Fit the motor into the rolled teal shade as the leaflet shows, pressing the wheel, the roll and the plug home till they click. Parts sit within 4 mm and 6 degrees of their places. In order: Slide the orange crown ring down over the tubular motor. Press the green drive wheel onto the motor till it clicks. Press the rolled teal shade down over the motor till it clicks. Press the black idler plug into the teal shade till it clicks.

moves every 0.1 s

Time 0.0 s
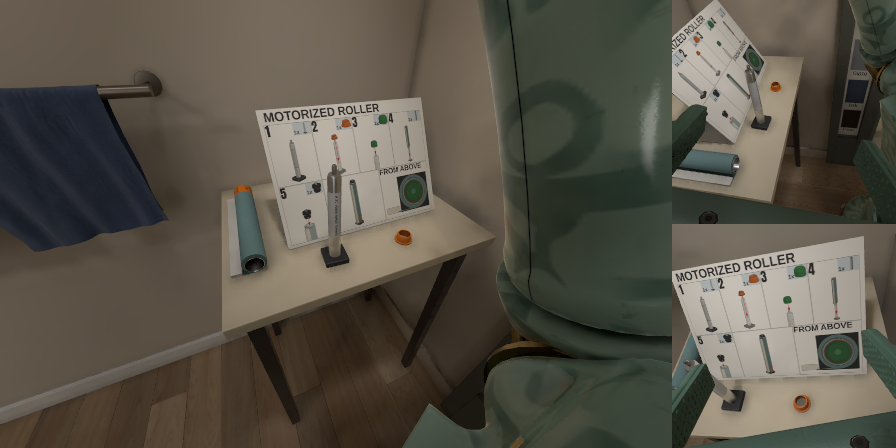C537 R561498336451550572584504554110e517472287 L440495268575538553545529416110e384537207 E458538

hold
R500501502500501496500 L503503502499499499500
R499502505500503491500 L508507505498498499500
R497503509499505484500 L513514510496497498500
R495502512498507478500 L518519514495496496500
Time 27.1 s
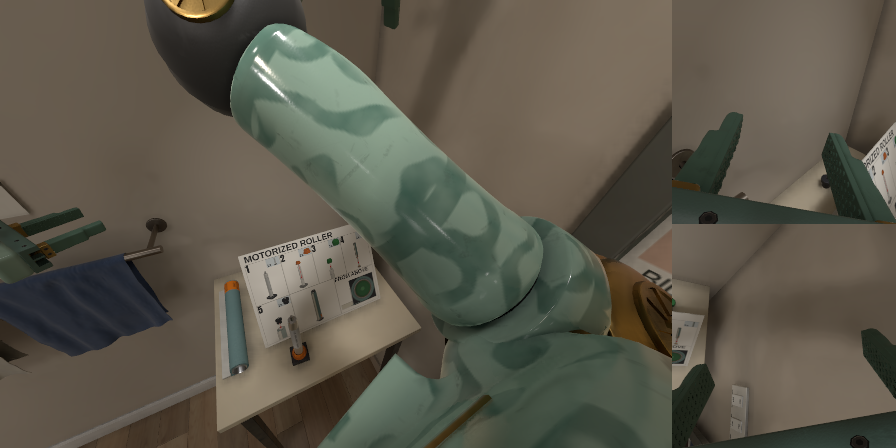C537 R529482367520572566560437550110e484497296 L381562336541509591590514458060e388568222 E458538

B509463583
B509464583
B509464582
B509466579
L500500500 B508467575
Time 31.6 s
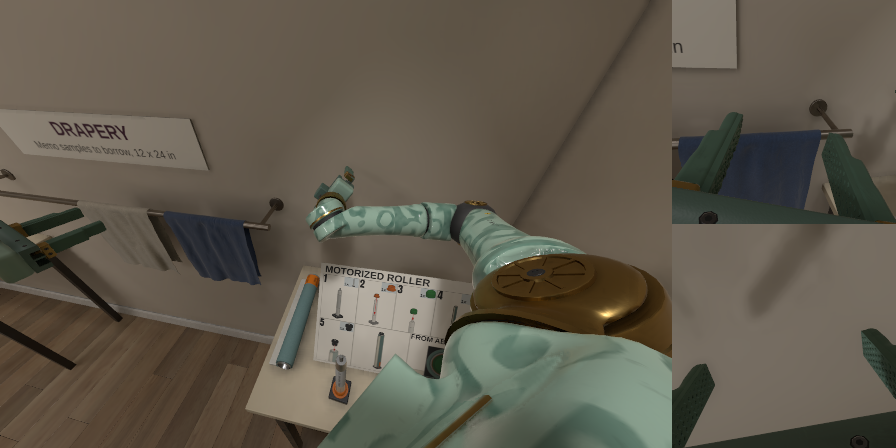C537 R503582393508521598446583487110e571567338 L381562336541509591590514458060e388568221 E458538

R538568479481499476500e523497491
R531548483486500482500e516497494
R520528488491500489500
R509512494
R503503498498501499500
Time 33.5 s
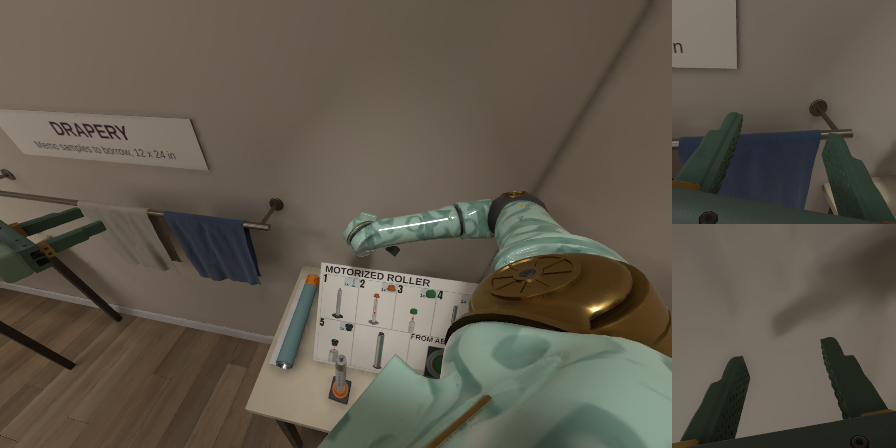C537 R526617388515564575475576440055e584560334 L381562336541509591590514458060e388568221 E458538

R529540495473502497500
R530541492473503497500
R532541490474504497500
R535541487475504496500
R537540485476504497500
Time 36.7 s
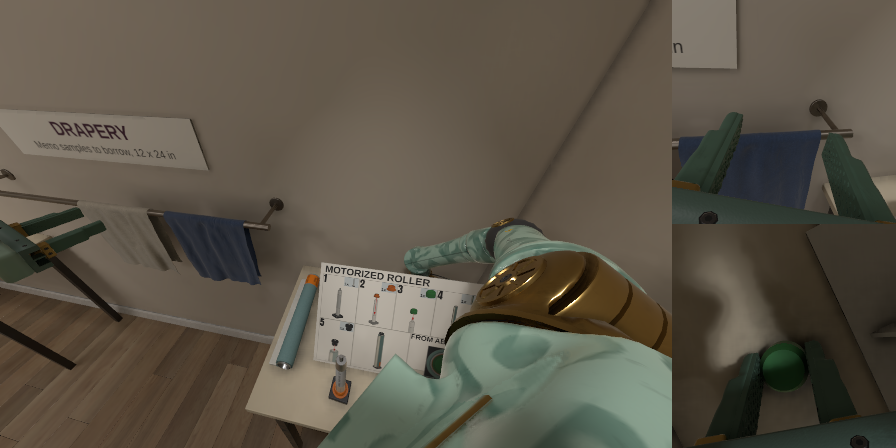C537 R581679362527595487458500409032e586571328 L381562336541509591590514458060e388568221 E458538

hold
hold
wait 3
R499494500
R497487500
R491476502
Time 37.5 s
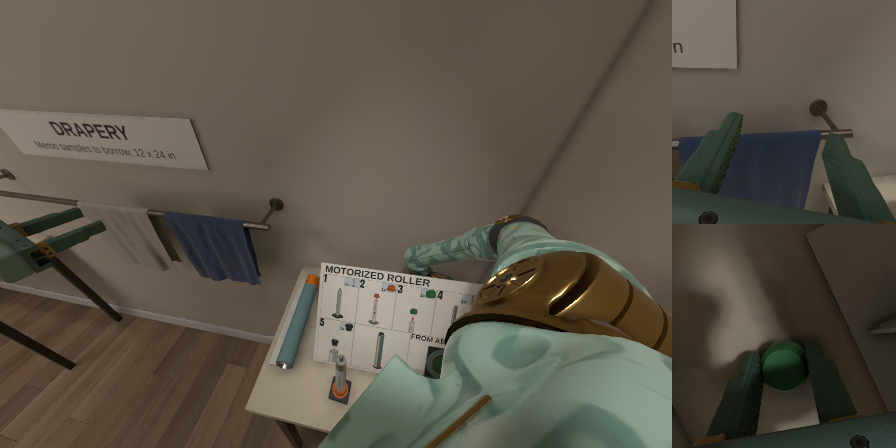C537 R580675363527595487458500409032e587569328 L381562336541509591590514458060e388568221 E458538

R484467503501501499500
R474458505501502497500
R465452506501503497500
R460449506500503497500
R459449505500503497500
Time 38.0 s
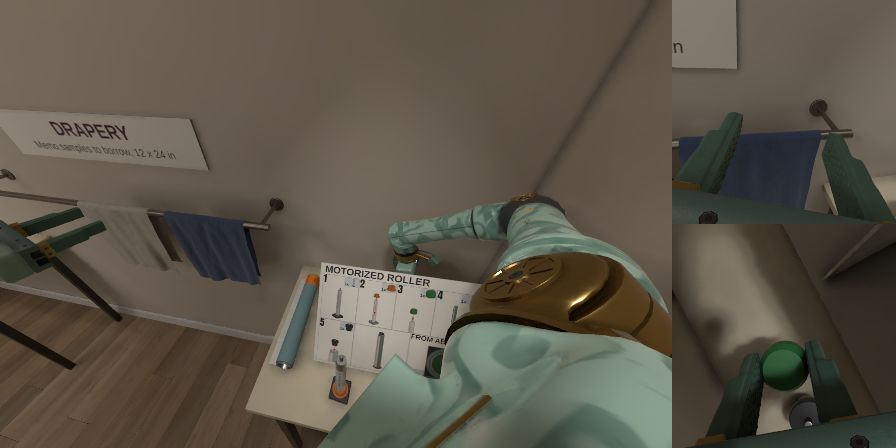C537 R564652366531594488455503411032e589559330 L381562336541509591590514458060e388568221 E458538

R461453503501503498500e491491509
R463455502501503499500
R466457500500503500500
R468458497500503500500
R468454493500503501500
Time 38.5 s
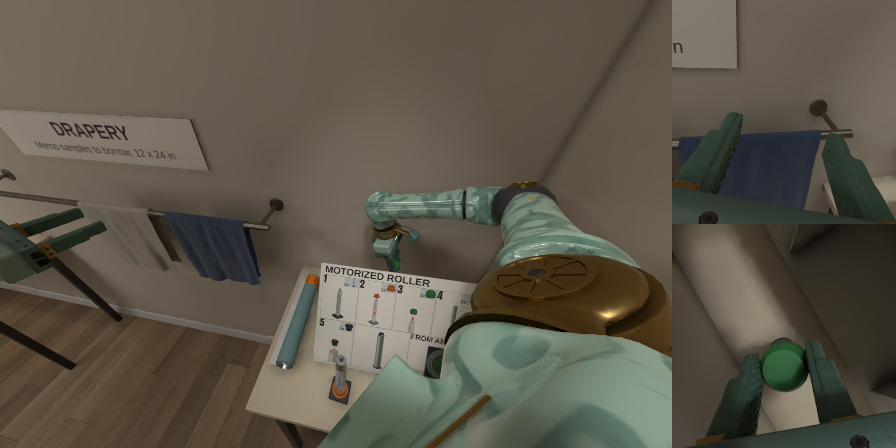C537 R546630365531594488450505413032e586555334 L381563336541509591590514458060e388568221 E458538

R468452488500504503500
R471455484500504504500
R474464482499503503500
R475472478498503503500
R474478474498504502500
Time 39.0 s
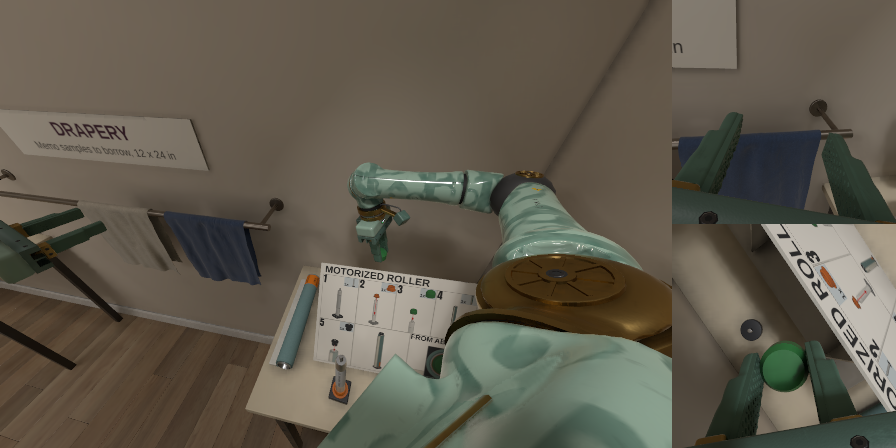C537 R531610356525596485445501417032e584551336 L381563336541509591590514458060e388568221 E458538

R475486471499504502500
R476493470499503501500
R477499472498502501500
R478503473498502500500
R476508469498503499500
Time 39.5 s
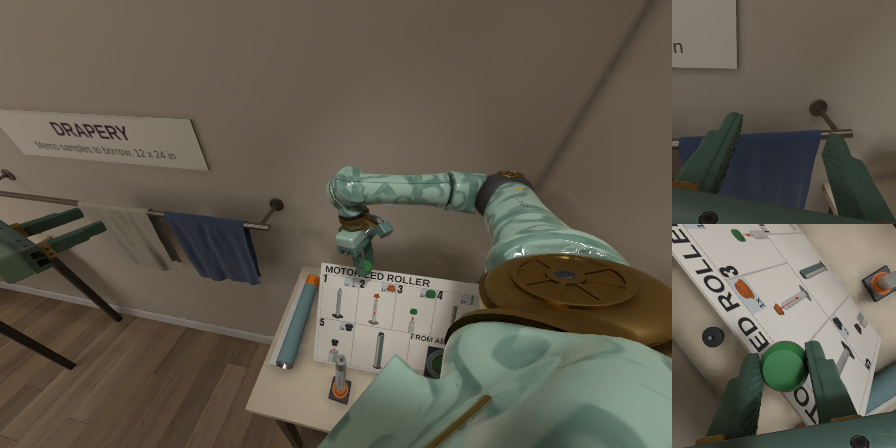C537 R519609342523596482441499420032e578552339 L381563336541509591590514458060e388568221 E458538

R472512464498503499500
R468516456499504499500
R465518450500504500500
R468516449500504500500
R474513452500503501500
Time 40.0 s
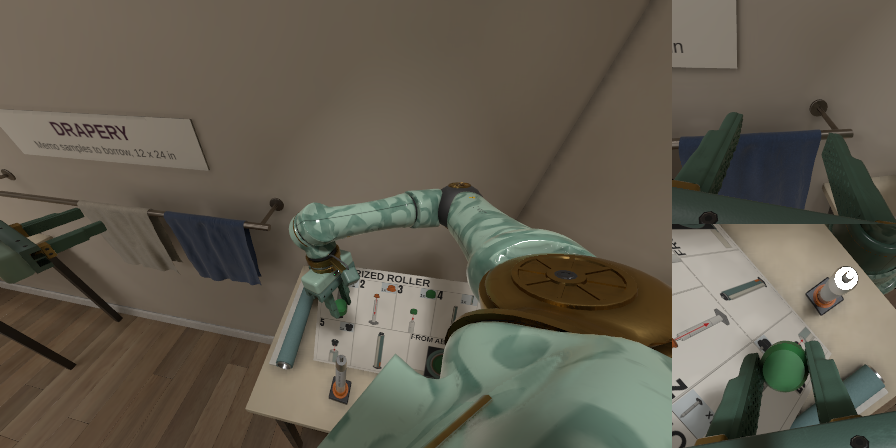C537 R503617318524595479435500424032e561560343 L381563336541509591590514458060e389568221 E458538

R481509461501503502500
R488507470501502502500
R494503484
R499501494
hold
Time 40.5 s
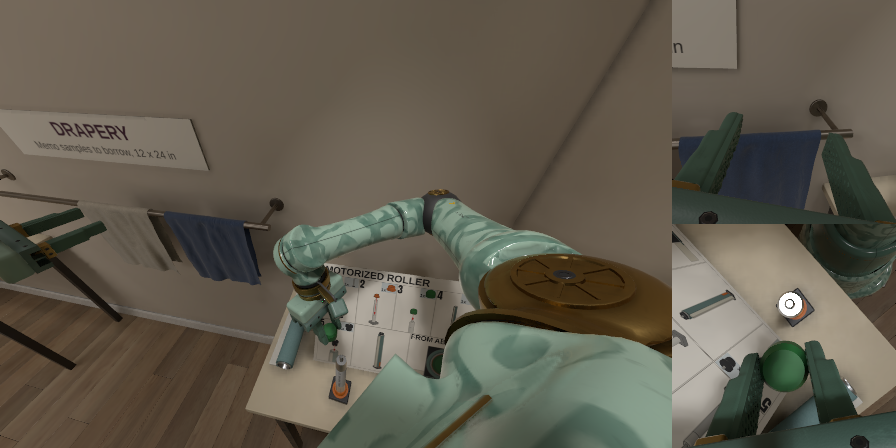C537 R498619307522595480434500425032e553564343 L381563336541509591590514458060e389568221 E458538

hold
R500499500
hold
R502500497
R507501490
R511503483
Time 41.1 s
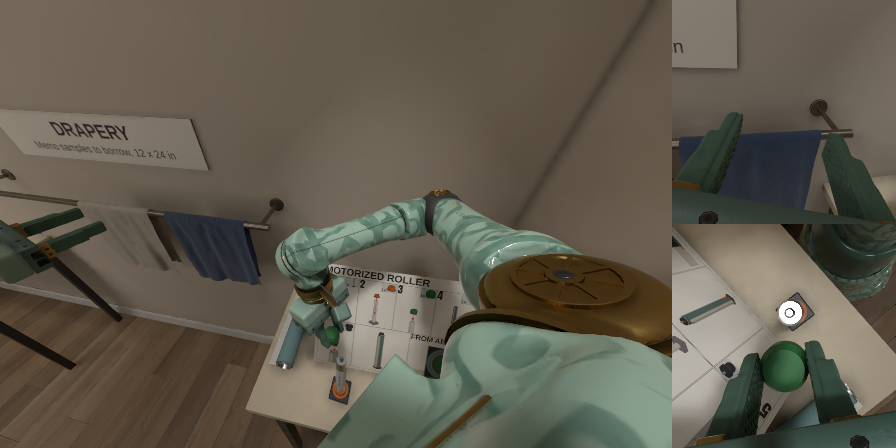C537 R500620305522595480434500425032e554564343 L381563336541509591590514458060e389568221 E458538

R514504478
R513506480e505509496
R508509488
R504511495500500500500
R501511498
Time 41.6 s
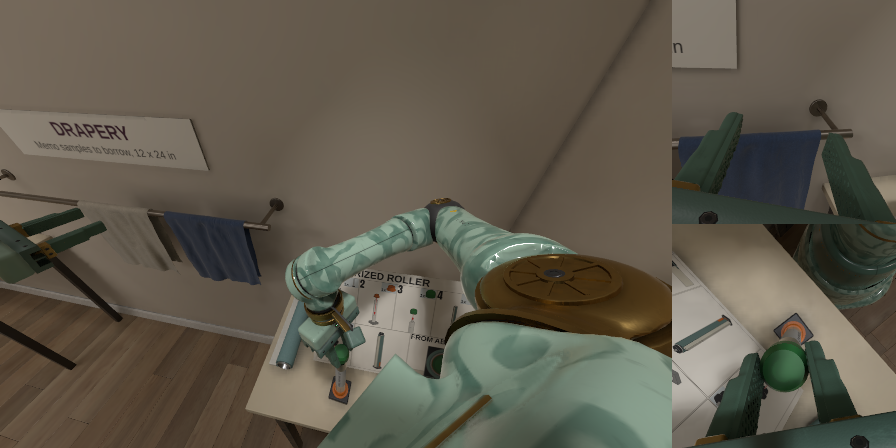C537 R504624298523595480434500425032e556568342 L381563336541509591590514458060e388568221 E458538

R500510499
R500509499
R500509500
R500510500
R500510500
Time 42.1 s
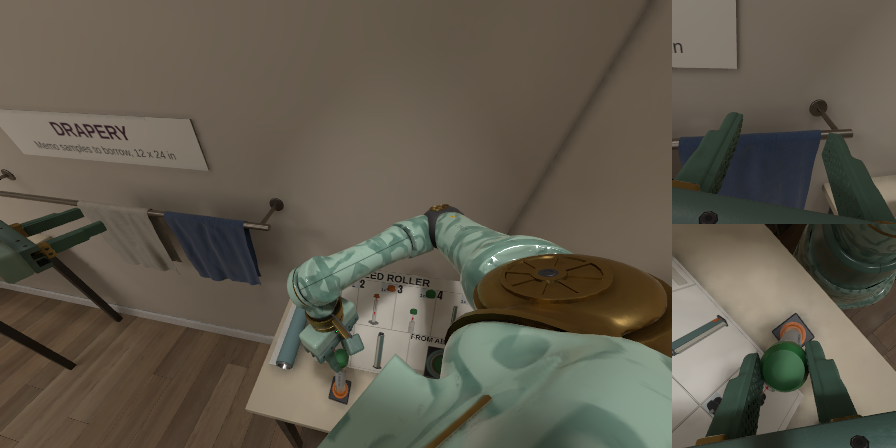C537 R504629298523595480434500425032e556571340 L381562336541509591590514458060e388568221 E458538

R500509500
R500509500
R500509500
hold
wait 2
R500504500
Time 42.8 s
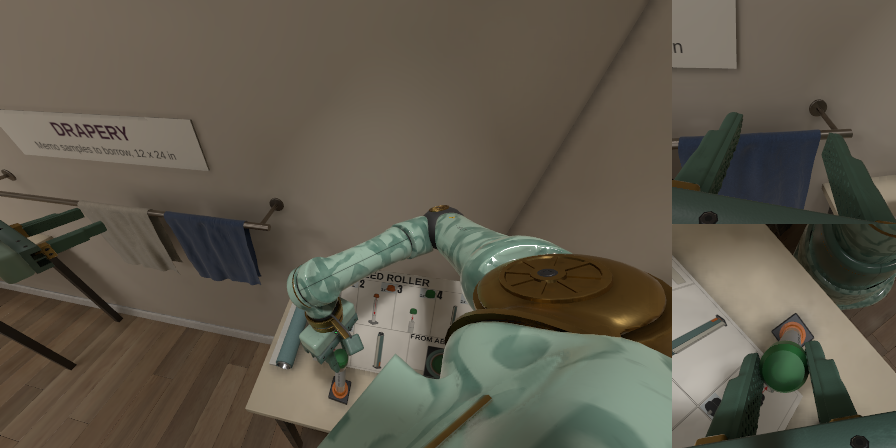C537 R504630299523595480434500425032e556572340 L381563336541509591590514458060e388568222 E458538

R500500500501501500528
R500499500
hold
hold
R500498500
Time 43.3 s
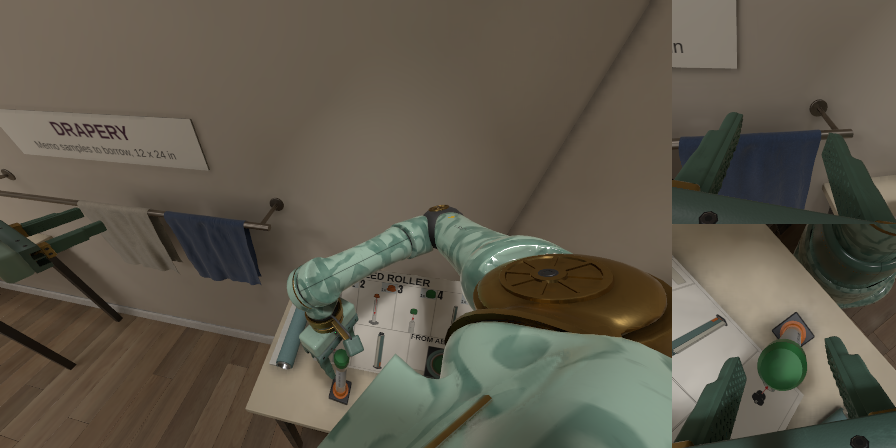C537 R504629298523595481434501425060e556571340 L381562336541509591590514458060e388568221 E458538

R499493501 L502501499500501501500
R497486502 L503503499500501503500
R496477504 L505506497500502504500
R494469505499499501500 L508508496500503506500
R492460508498497501500e495478509 L512512494500506510500
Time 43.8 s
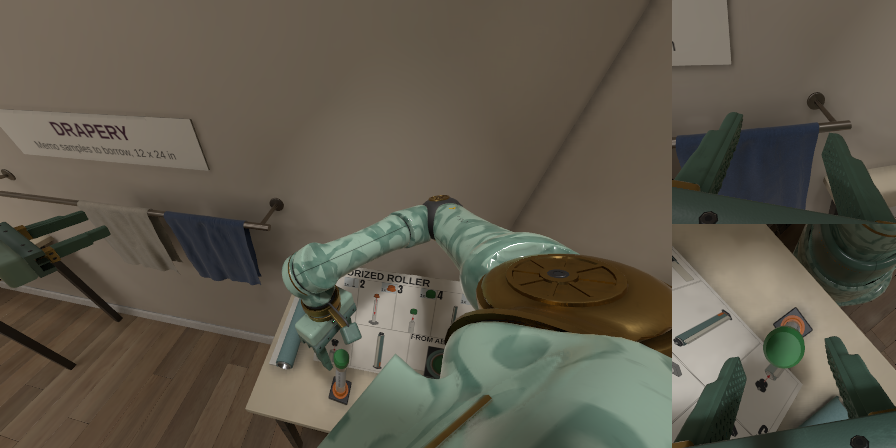C537 R502620300522596480434500425060e555566343 L383565336543512590588519456060e388568221 E458538

R489453512497495502500e495474509 L516518492500508514500
R487454516494491504500e498475507 L521525489500510518500
R485461519491487507500e502482504 L526530487501513522500
R486480519488484509500 L527532487501514524500
R487497518486481511500 L527532487501515524500
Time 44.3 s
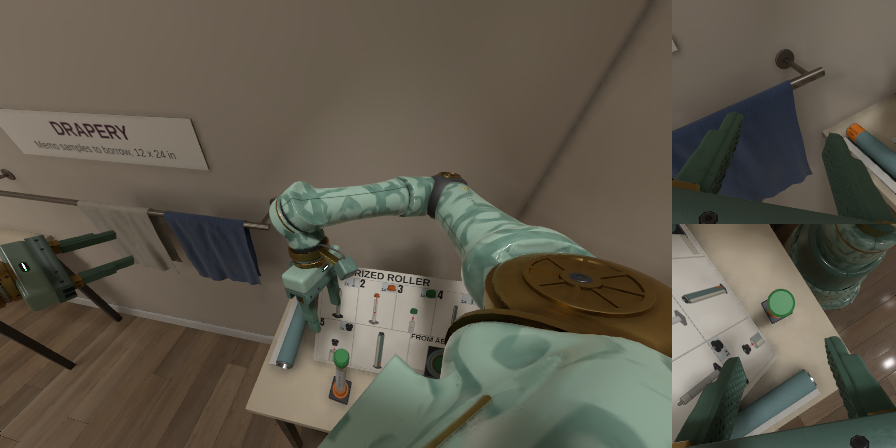C537 R495600308516595472449483415060e555556345 L394578330552528581566546441060e388570218 E458538

R490510516484479512500 L525532487500515523500
R491516513484479513500 L524532487500514523500
R493518510485479513500 L522531487501514522500
R493514507485480513500 L522530487501515522500
R494505505486481512500 L520529488500514521500
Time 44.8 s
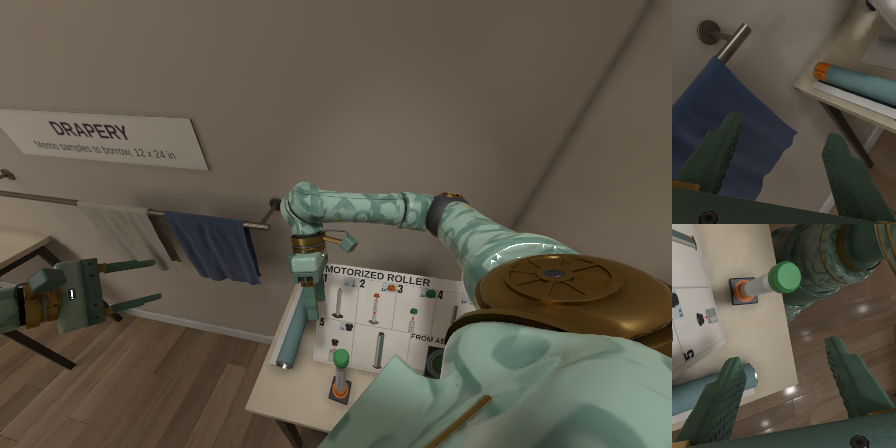C537 R490607315509586450490451413060e557566342 L406594324556549567525567430060e387570216 E458538

R494496503487484511500 L518527489500513519500
R495488501490488509500 L515523491500511516500
R497484499493491507500e495501500 L512518493500509512500
R498488499496495504500 L507509495500505507500
hold
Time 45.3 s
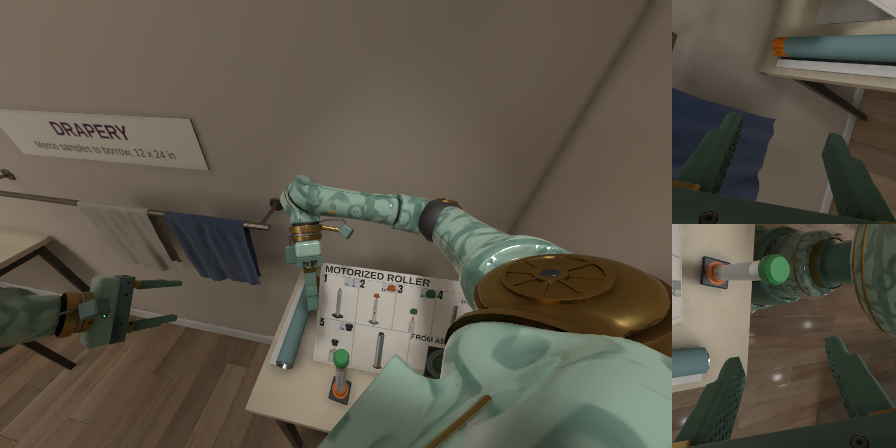C537 R488602316508578438515438423060e555568342 L413605320552563558495570428060e387569216 E458538

hold
hold
hold
hold
B501500496
L500500500 B502501485
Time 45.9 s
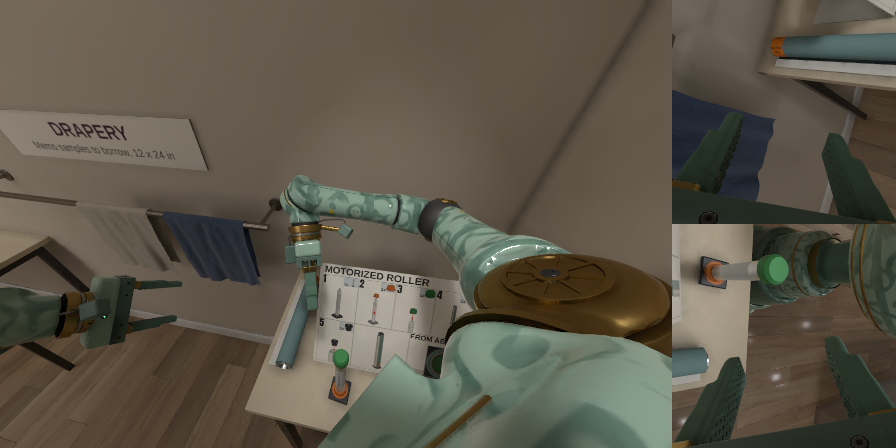C537 R488602316508578438515438423060e554568342 L413605320552563557495569428060e387569215 E458538

B504501469
R501500500 B507501453
B509501441
B510502433
B510502428
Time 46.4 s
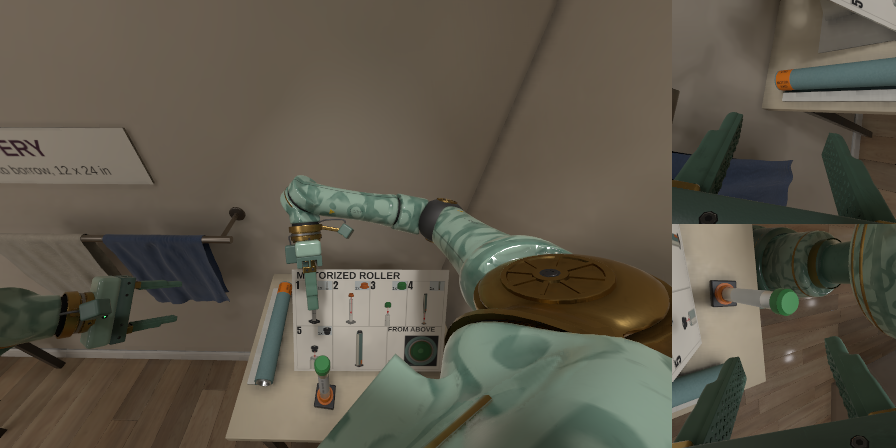C537 R488602316508578438515438423060e552568343 L413605320552563557495569428060e388569212 E458538

B510502429
B509502434
B508502444
B506501456
B504501473
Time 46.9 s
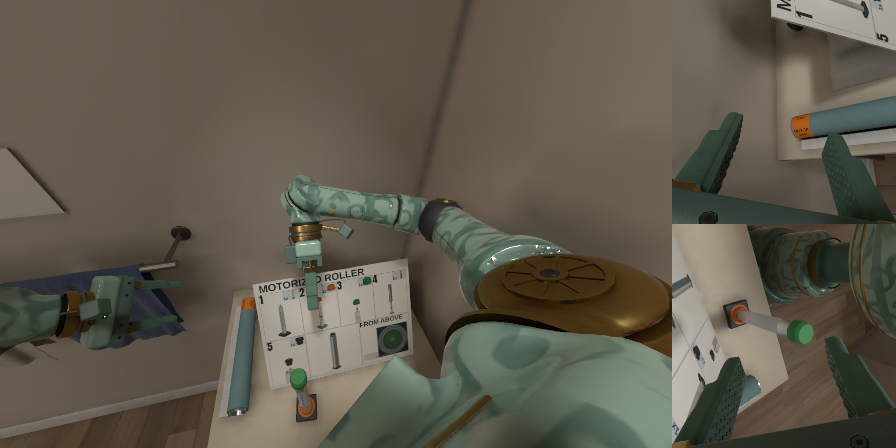C537 R488602316508578438515438423060e554568342 L413605320552563557495569428060e387569214 E458538

hold
hold
hold
hold
hold
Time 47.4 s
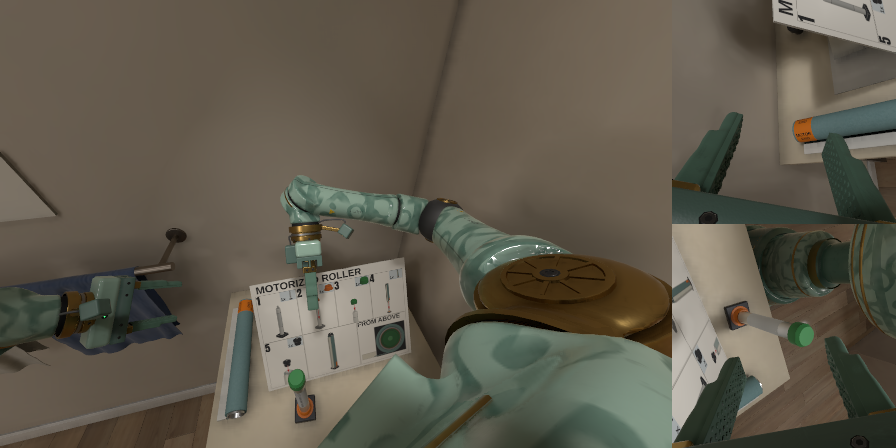C537 R488602316508578438515438423060e555568342 L413605320552563557495569428060e387569216 E458538

E503502
E522517
E551540
E579562
E591570
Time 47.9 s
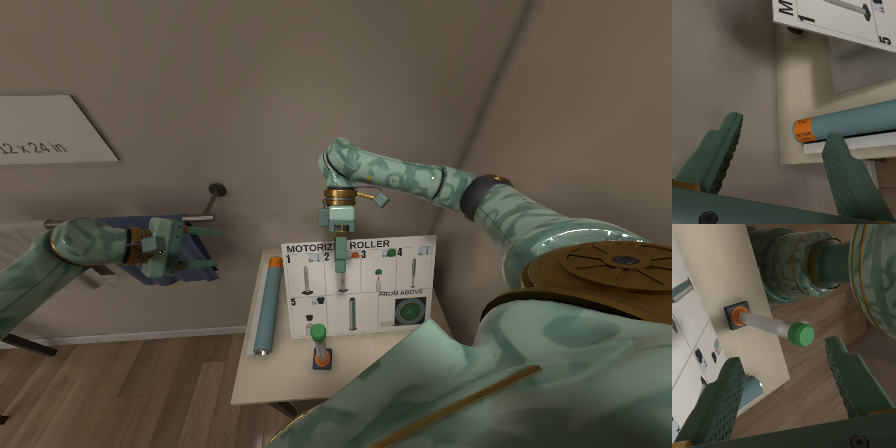C547 R507599318494578438499438422060e578565330 L434602338563563545480569431060e387566242 E470547

E580561
E551539
hold
hold
hold
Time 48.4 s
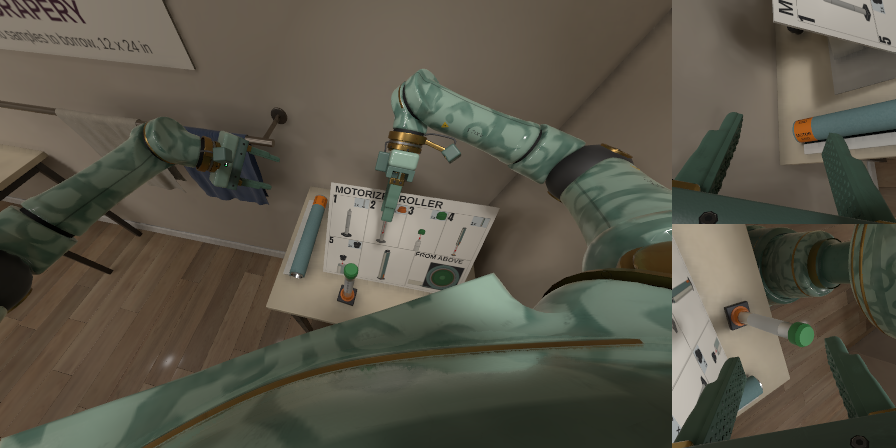C557 R527595317480578441481438424060e598561312 L461598353571563530464569437060e393562271 E483557

hold
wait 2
L503510497502504505508
L507522495505508511500
L512533493508512516500
L514540492510516520500
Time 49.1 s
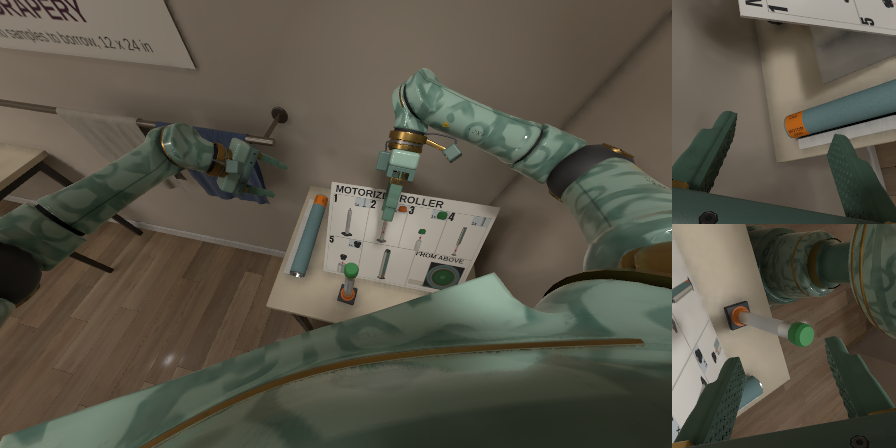C557 R527595317480578441481438424060e599561312 L464607352565571527449567446068e395562273 E483557

L514545492511518523500
L513546492511519523500
L513546492511519523500
L513545492511519523500
L513545492511519523500
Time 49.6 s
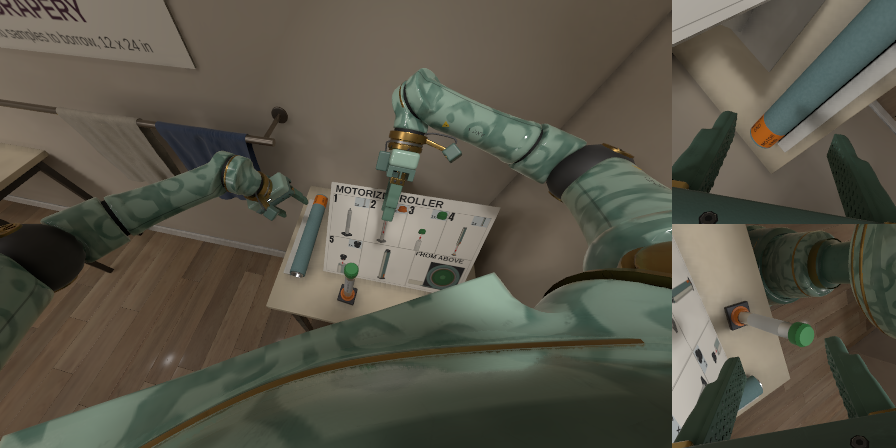C557 R527595317480578441481438424060e599561312 L471631348541588524413545482068e405564279 E483557

L512544493510519522500
L511541493510518521500
L510536494509517519500
L508529495508514515500
L506521496506510511500
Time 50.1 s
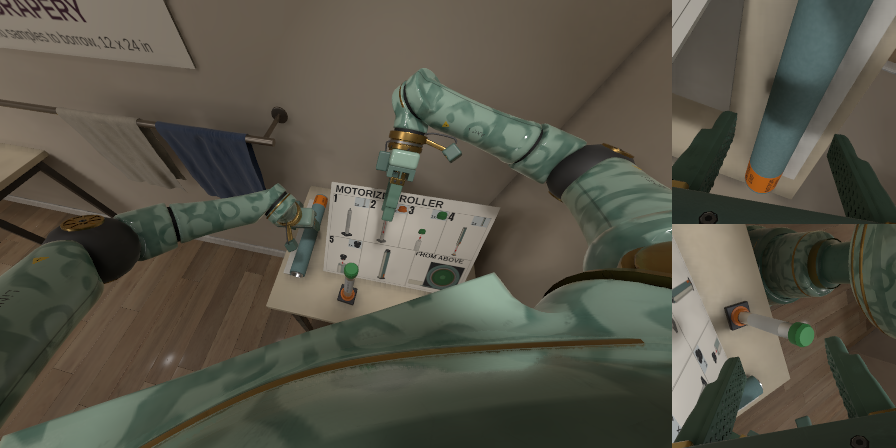C557 R527595317480578441481438424060e598561312 L476651345517594531402512517068e420567284 E483557

L503511497503505506500
hold
L500500500
hold
hold
L499506501
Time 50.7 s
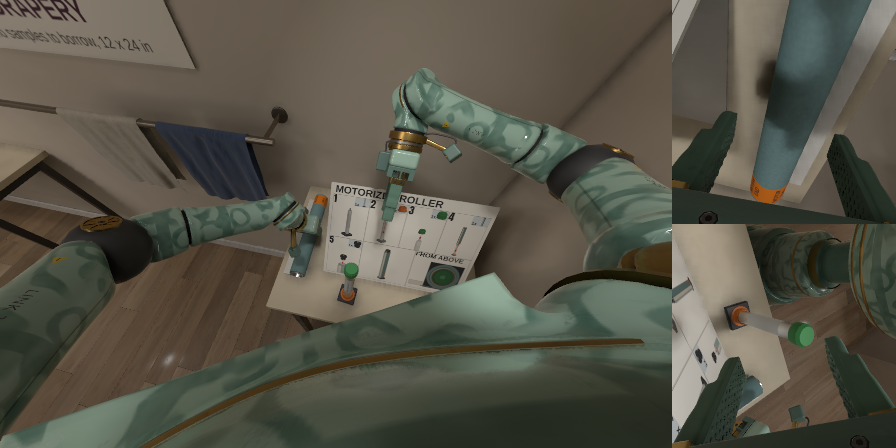C557 R527595317480578441481438424060e598561312 L477654344513594533403506522068e422568284 E483557

L498514504501500501500
L498520506501499502500
L499521507501499502500
L500521507
L501519506501500501500
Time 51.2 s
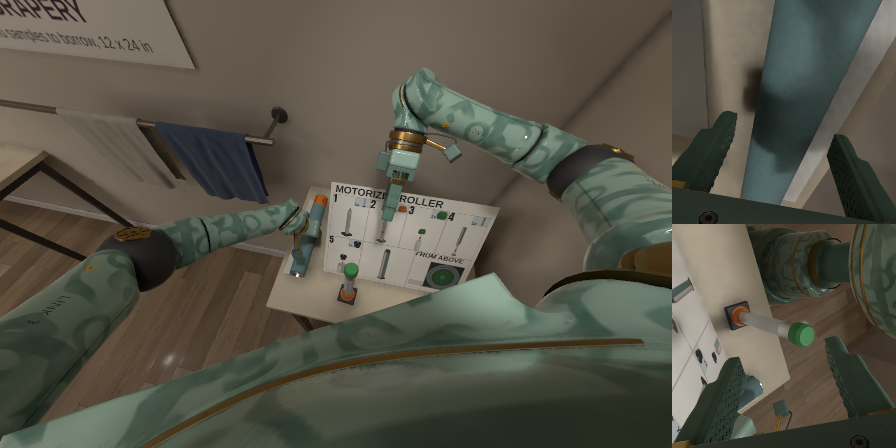C557 R527595317480578441481438424060e598561312 L476664347511594533402504521068e430574283 E483557

L501515505
L501511504
L501506502501500500500
hold
hold
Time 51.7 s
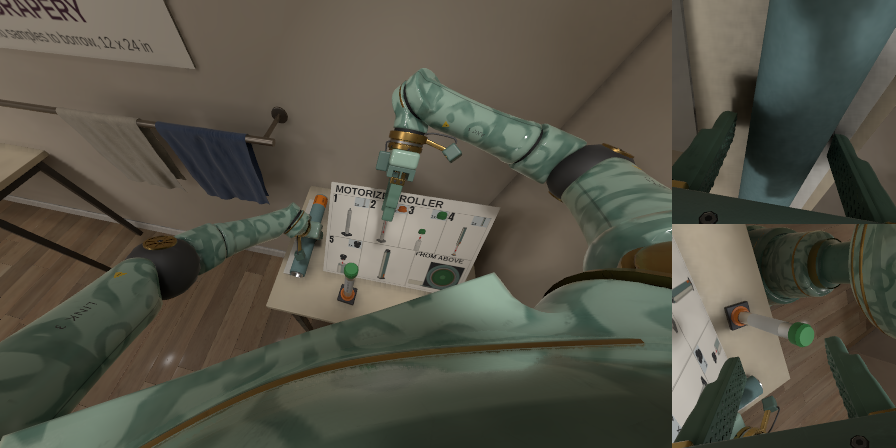C557 R527595317480578441481438424060e598561312 L477669349510593535402503521068e436577281 E483557

hold
hold
L500500500500500500460
L500500500500500500460
L500499500500500500460
L500499499500500500490
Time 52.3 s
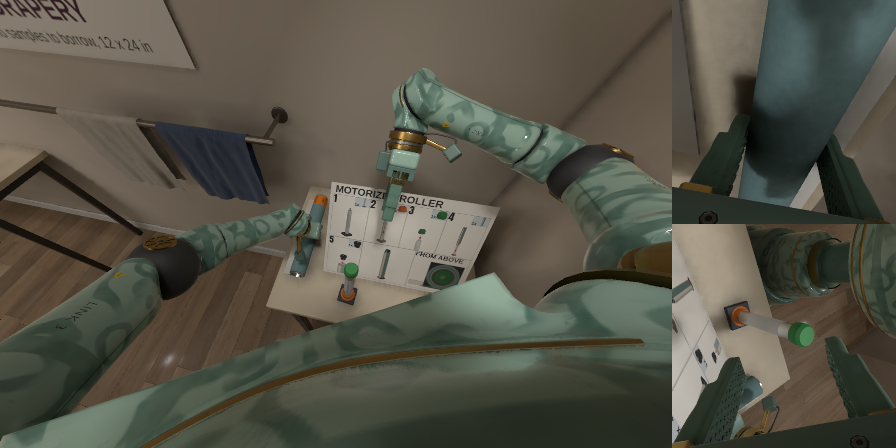C557 R527595317480578441481438424060e598561312 L477669349510593535402503521049e436577281 E483557

L500499499500500500490
L500499499500500500490
hold
L500499500
hold
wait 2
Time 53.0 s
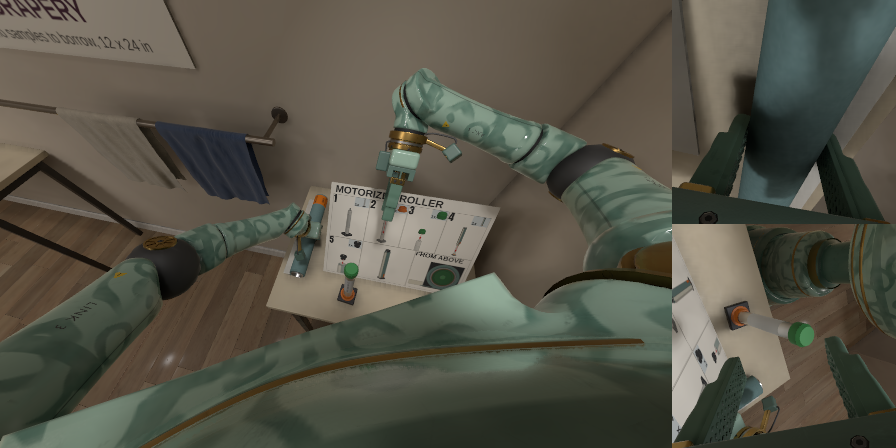C557 R527595317480578441481438424060e598561312 L477669349510593535402503521049e436577281 E483557

L500494499
L500487497499499500500
L498477495497498500500
L498469492495497498500e476484506
L499460487491494497500
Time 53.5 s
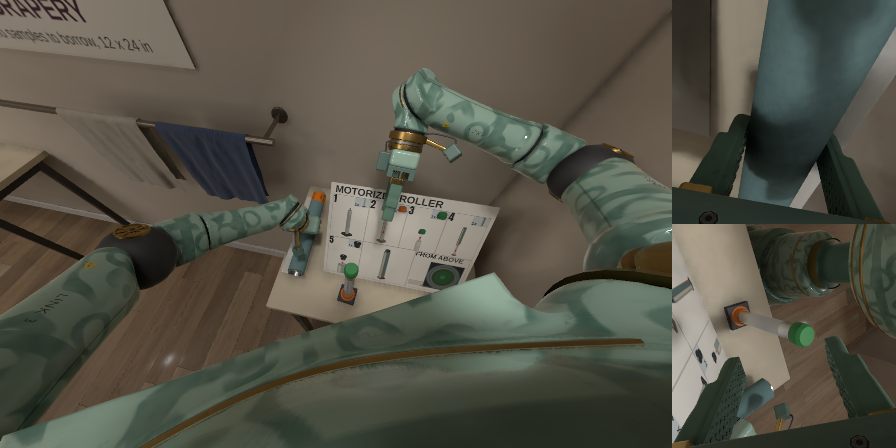C557 R527595317480578441481438424060e598561312 L476659346511595530402506517049e429572283 E483557

L500454482486491495500
L501451477481488494500
L503450473477485492500
L505450471475484491500
L506451471475484491500
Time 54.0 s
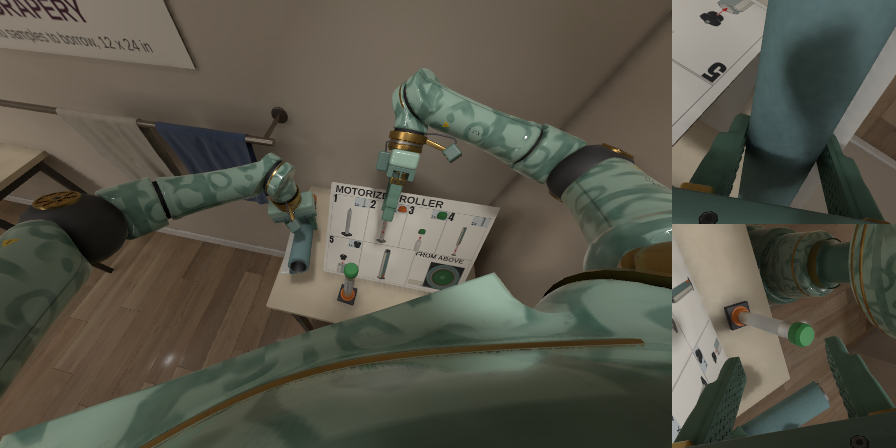C557 R527595317480578441481438424060e598561312 L478634334520598497403519488049e419559287 E483557

L508451471474484492500
L511449471473484491500
L514446470473485491500
L516442471474485491500
L519441472474486491500
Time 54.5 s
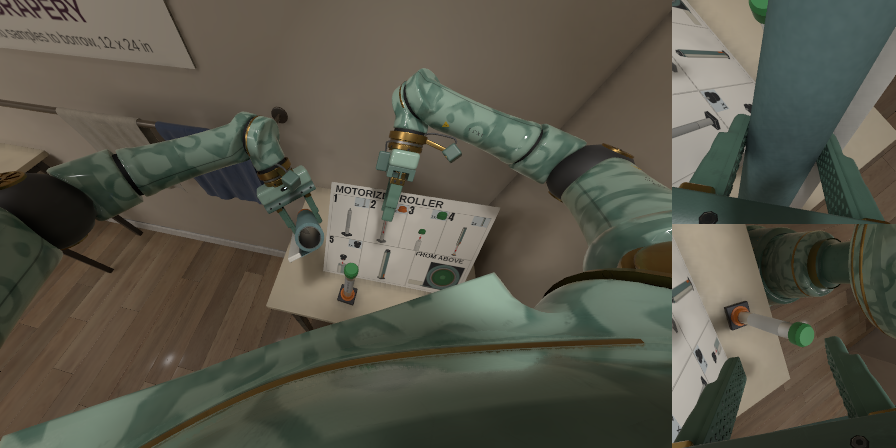C557 R527595317480578441481438424060e598561312 L485607319540584463414519452049e414551288 E483557

L522440474474487490500e497500499
L525439475474489489500e500505499
L527439476474489489500e500504499
L527442478474490489500e502507499
L524450482477492489500
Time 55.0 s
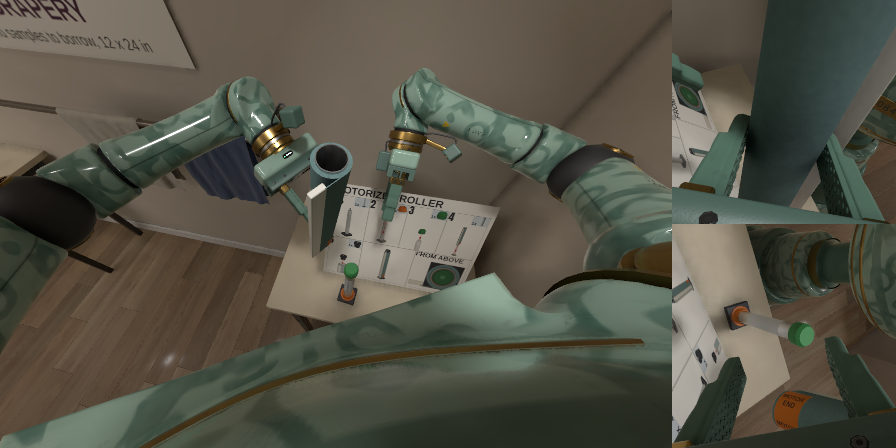C557 R527595317480578441481438424060e598561312 L498577307562552441429506430049e413552287 E483557

L519461488481493491500
L513473492486495493500
L507485495
L502494497497499498500
L500499499
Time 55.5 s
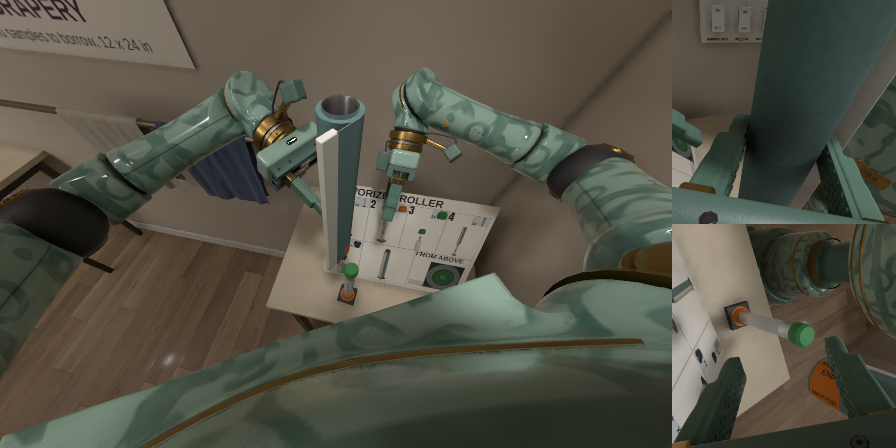C557 R527595317480578441481438424060e598561312 L502567304570536438434500425049e414556287 E483557

hold
hold
hold
L506502493
L513505487
L518508482501500500500
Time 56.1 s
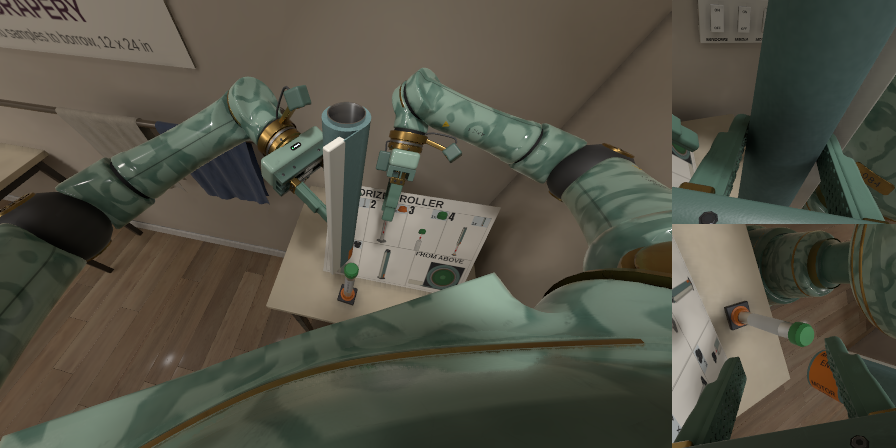C557 R527595317480578441481438424060e599561312 L505569302570536438434500425049e415558286 E483557

L518510481
L513512486
L506513493
L501513498
L499512500
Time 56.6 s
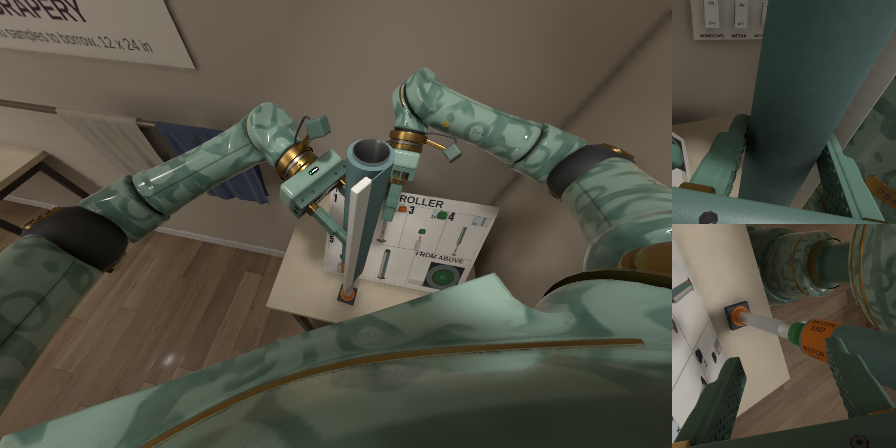C557 R527595317480578441481438424060e598561312 L511575296570536438434500425049e417563285 E483557

L499512500
L500512499
L500513499
L500515500
L500523500
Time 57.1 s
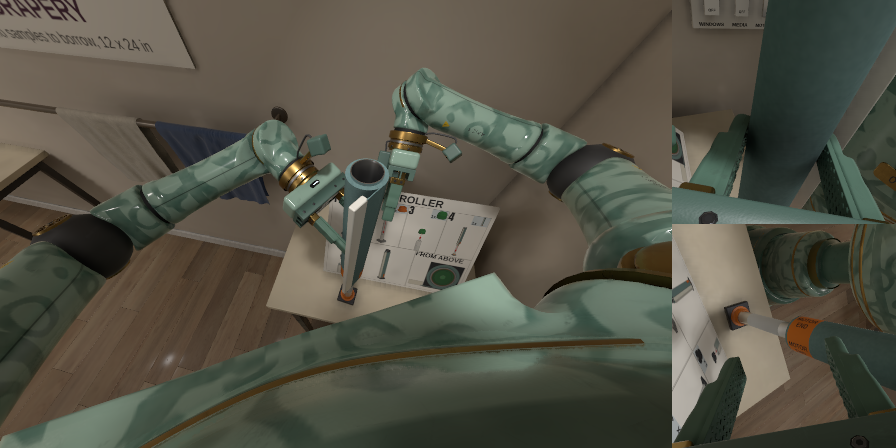C557 R527595317480578441481438424060e598561312 L510583296570536438434500425049e417566284 E483557

L500532499
L500540499
L500543500
L501544500
L501545499
